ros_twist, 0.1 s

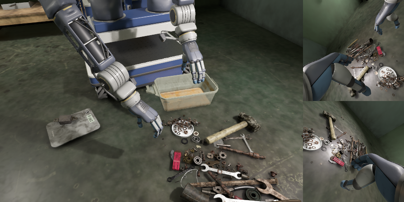R 736 -138 171, -1 0 -100, 73 68 -1, 53, tips 13 7 105, 18 72 105, 3 72 105, -10 73 102. L 634 67 278, 0 0 -100, -100 0 0, 81, tips 13 10 103, 18 -89 104, 3 -89 105, -11 -90 102. Camera 1187 -274 666, -74 25 -62, 35 94 -5

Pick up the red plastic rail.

right_twist: {linear: {x: 0.143, y: 0.134, z: -0.109}, angular: {x: 0.03, y: -0.03, z: 0.42}}
right_gripper: {position: 0.053}
right_thumb: {thumb_x: 0.000, thumb_y: 0.000, thumb_z: 0.000}
right_index: {index_x: 0.000, index_y: 0.000, index_z: 0.000}
right_middle: {middle_x: 0.000, middle_y: 0.000, middle_z: 0.000}
right_ring: {ring_x: 0.000, ring_y: 0.000, ring_z: 0.000}
left_twist: {linear: {x: 0.000, y: 0.000, z: 0.000}, angular: {x: 0.00, y: 0.00, z: 0.00}}
left_gripper: {position: 0.081}
left_thumb: {thumb_x: 0.000, thumb_y: 0.000, thumb_z: 0.000}
left_index: {index_x: 0.000, index_y: 0.000, index_z: 0.000}
left_middle: {middle_x: 0.000, middle_y: 0.000, middle_z: 0.000}
left_ring: {ring_x: 0.000, ring_y: 0.000, ring_z: 0.000}
